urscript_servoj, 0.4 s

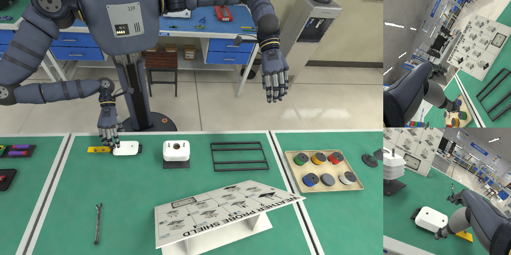R joints 42 50 -97 133 -17 -96 117, 397 -176 84, 34 5 -94, 87 -39 30, 91, tips 15 -7 125, 21 99 126, 4 100 125, -13 101 121, -28 100 105. L joints 109 74 -108 105 77 -34 0, 610 347 347, 42 10 -90, -77 56 -30, 92, tips 15 6 124, 21 -101 125, 4 -100 126, -12 -101 122, -27 -97 106. Torso joints 768. Camera 900 -137 763, -50 32 -80, 45 89 8
servoj([0.7269, 0.8646, -1.6992, 2.3132, -0.2972, -1.6718, 2.0490]) # right
rq_move(13) # right
set_thumb([0.015, -0.007, 0.125]) # right
set_index([0.021, 0.099, 0.126]) # right
set_middle([0.004, 0.100, 0.125]) # right
set_ring([-0.013, 0.101, 0.121]) # right
set_little([-0.028, 0.100, 0.105]) # right
servoj([1.9040, 1.2891, -1.8826, 1.8273, 1.3406, -0.5900, 0.0074]) # left
rq_move(11) # left
set_thumb([0.015, 0.006, 0.124]) # left
set_index([0.021, -0.101, 0.125]) # left
set_middle([0.004, -0.100, 0.126]) # left
set_ring([-0.012, -0.101, 0.122]) # left
set_little([-0.027, -0.097, 0.106]) # left
set_torso([0.768])

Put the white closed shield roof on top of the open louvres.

servoj([0.7200, 0.8606, -1.7034, 2.3030, -0.3030, -1.6676, 2.0556]) # right
set_thumb([0.015, -0.006, 0.125]) # right
set_index([0.021, 0.101, 0.125]) # right
set_ring([-0.013, 0.100, 0.121]) # right
set_little([-0.028, 0.100, 0.104]) # right
servoj([1.9046, 1.2893, -1.8824, 1.8275, 1.3414, -0.5910, 0.0068]) # left
rq_move(13) # left
set_ring([-0.012, -0.100, 0.121]) # left
set_little([-0.028, -0.100, 0.105]) # left
